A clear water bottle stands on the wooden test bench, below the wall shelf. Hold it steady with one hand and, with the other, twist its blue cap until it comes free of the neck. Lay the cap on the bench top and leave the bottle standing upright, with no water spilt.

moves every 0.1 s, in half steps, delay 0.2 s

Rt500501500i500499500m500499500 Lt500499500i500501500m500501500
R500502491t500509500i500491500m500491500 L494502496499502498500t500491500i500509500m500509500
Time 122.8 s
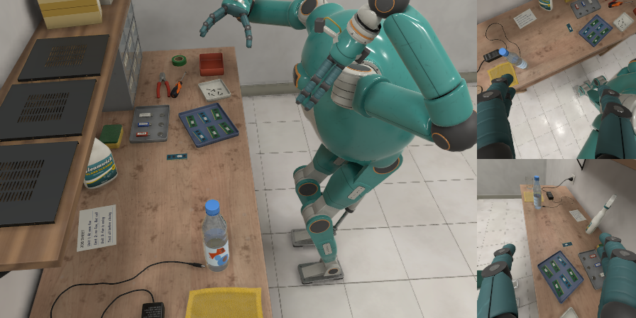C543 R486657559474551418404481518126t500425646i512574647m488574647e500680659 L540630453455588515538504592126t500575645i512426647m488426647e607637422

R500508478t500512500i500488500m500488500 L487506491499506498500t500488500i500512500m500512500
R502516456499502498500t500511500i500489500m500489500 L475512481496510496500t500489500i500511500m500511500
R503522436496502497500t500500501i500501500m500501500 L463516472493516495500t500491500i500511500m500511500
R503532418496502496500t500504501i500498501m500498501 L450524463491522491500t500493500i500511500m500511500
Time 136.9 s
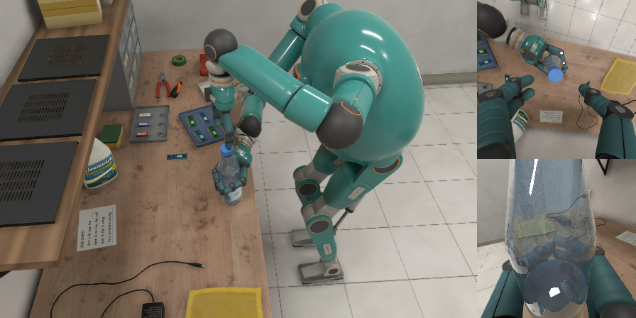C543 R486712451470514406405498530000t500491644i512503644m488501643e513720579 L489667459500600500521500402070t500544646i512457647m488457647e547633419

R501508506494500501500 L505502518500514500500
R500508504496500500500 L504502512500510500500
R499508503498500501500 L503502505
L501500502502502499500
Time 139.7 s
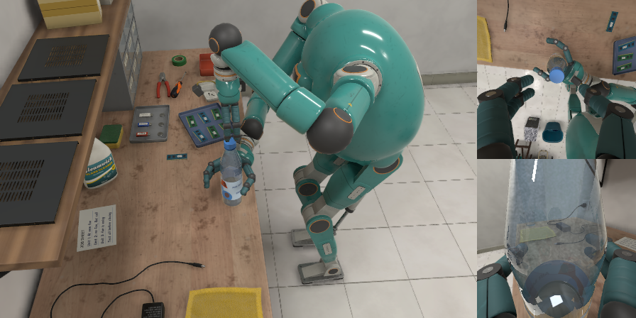C543 R487712453470505405405498530090t500446645i512552647m488553647e517724581 L491667465500600500503500600070t500544646i512457647m488457647e543637420

L500500500500608500500e498500501
R499500503 L500500500500608500500
R501500506504500498500 L500498500500608500500
R504500512507500496500 L500500500500608500500
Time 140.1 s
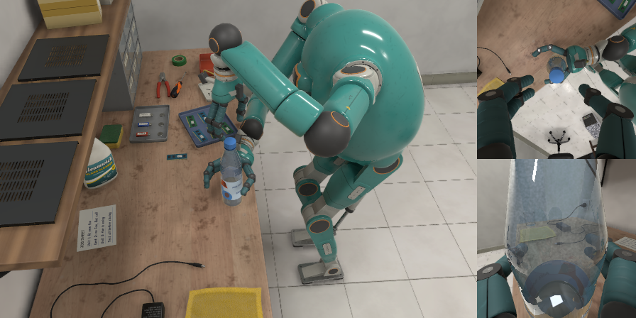C543 R487712453470505405405498530090t500446645i512552647m488553647e517724582 L491668465500600500574500567070t500544646i512457647m488457647e542638419

R505498515512500496500e476488514 L500500500500606500500
R506502521517500494500e467484519 L500500500500594500500
R507502528519500493500e467480519 L500500500500572500500
R508504529522500491500 L500500500500542500500
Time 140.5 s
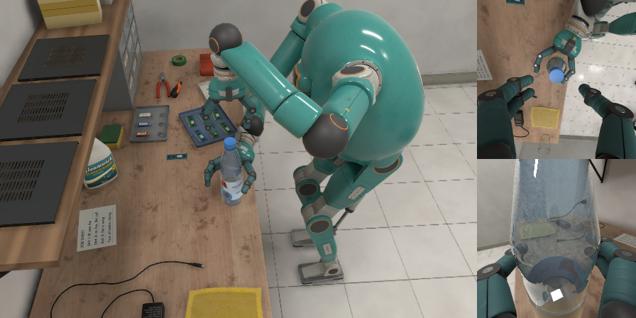C543 R488712456470511405405498530090t500446645i512552647m488553647e514723583 L491667465500600500600500503070t500544646i512457647m488457647e541640419

R508504529522500491500 L500500500500516500500
R510506529522500491500
R508506525521500492500
R505504520515500495500
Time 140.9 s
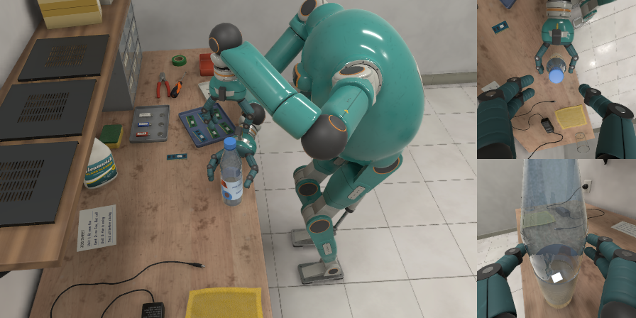C543 R490713463471529409405500530090t500446645i512552647m488553647e506718588 L491668465500600500595500468070t500544646i512457647m488457647e541641419

R504504516512500496500
R504502512510500497500
R504502507507500496500
hold
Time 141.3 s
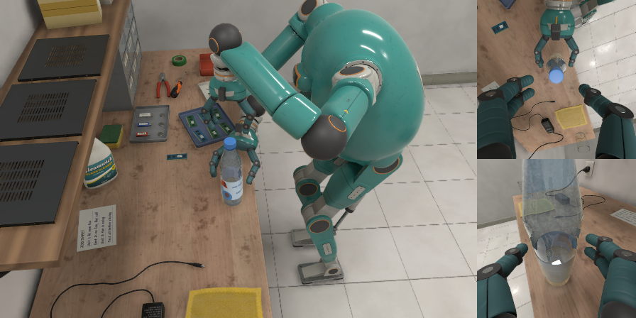C543 R491715467473540412405500530090t500446645i512552647m488553647e504715589 L491668465500600500595500469070t500544646i512457647m488457647e541641419

hold
Rt500503500i500497500m500498500 L500504500t500498500i500502500m500502500
Rt500506500i500495500m500496500 L501512502t500495500i500505500m500505500
R500500500501498502500t500505500i500495500 L501522502
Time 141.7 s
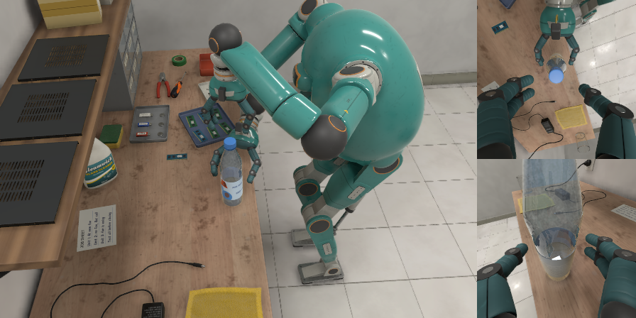C543 R492715468473542413405500530090t500446645i512552647m488553647e503715589 L491668465500600500595500469070t500544646i512457647m488457647e541641419

Ri500495500m500496500 L500528500t500496500i500505500m500505500
Rt500502500i500495500m500496500 L500534500t500495500i500505500m500505500
Ri500495500m500495500 L502538499t500495500i500505500m500505500
Rt500502500i500495500m500495500 L501536502t500495500i500505500m500505500
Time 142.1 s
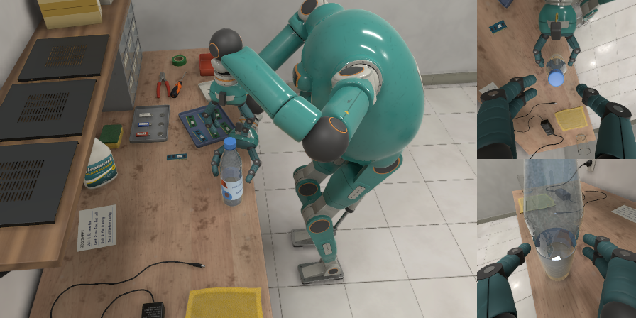C543 R492715468473542413404499529081t500451645i512548646m488549647e503715589 L491672466500600500595500469061t500540646i512461647m488462647e542642419

Rt500503500i500495500m500495500 L500528500t500494500i500505500m500505500
Rt500503500i500495500m500495500 L500520500t500494500i500505500m500505500
Rt500504500i500495500m500495500 L500512500t500494500i500505500m500505500
Ri500495500m500495500 L500506500t500494500i500505500m500506500
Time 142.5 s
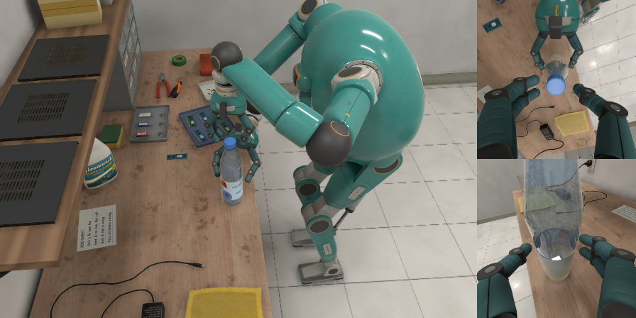C543 R492715468473542413404499529073t500453645i512542646m488544647e503715589 L491679466500600500595500469050t500534646i512467647m488467647e543644418

Rt500505500i500495500m500495500 Lt500494500i500505500m500506500
Rt500505500i500495500m500495500 Lt500494500i500505500m500506500
Rt500505500i500499500m500495500 Lt500494500i500505500m500506500
Rt500505500i500501500m500495500 Lt500494500i500505500m500506500
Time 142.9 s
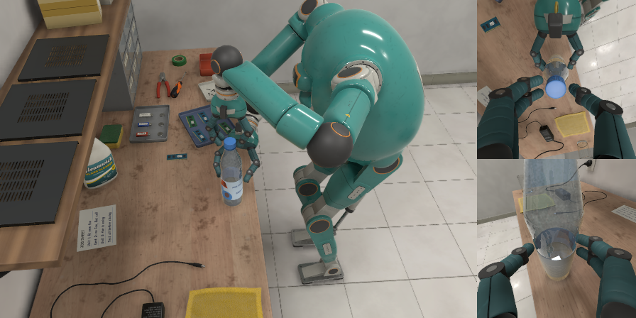C543 R492715468473542413404499529064t500457645i512537647m488539647e503715589 L491681466500600500595500469037t500527646i512472647m488473647e544644417

Rt500505500m500495500 Lt500499500i500505500m500506500
Rt500499500m500495500 Li500505500m500502500
Rt500504499i500496499m500497499 Lt500501499i500505500m500501499
Rt500511498i500491499m500492498 Li500506500
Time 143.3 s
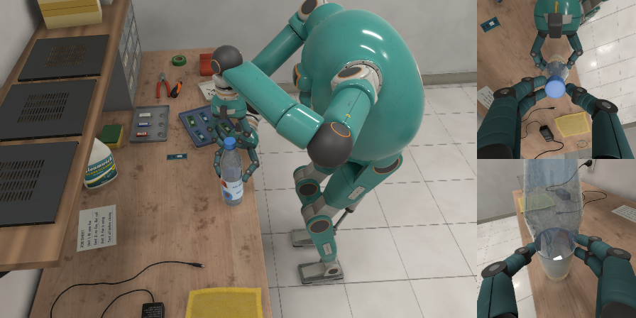C543 R492715468473542413404500529057t500461646i512537647m488534647e503715589 L491681466500600500595500469027t500522646i512478647m488479647e544644417

Rt500519496i500486498m500488497 Lt500495498i500502499m500503499
Rt500519496m500487497 Lt500488497i500506498m500508498
Rt500519496i500487498m500486497 Lt500481493i500511495m500513496
Ri500486497m500485497 Lt500481493i500514495m500514496
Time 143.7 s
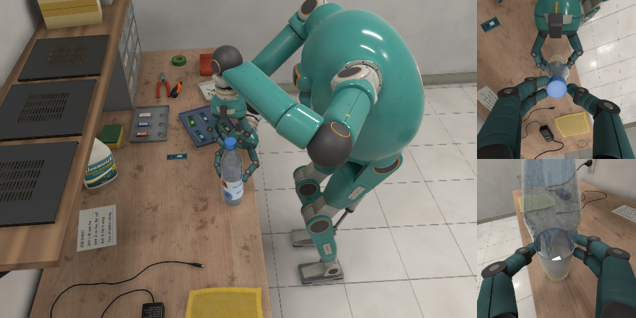C543 R492715468473542413404499529053t500463645i512534646m488532646e503715589 L491681466500600500595500469026t500523646i512481647m488480646e544644417

Lt500488496i500510497m500510497
hold
Lm500510497
L500500500498498501500t500485495i500511496m500512496
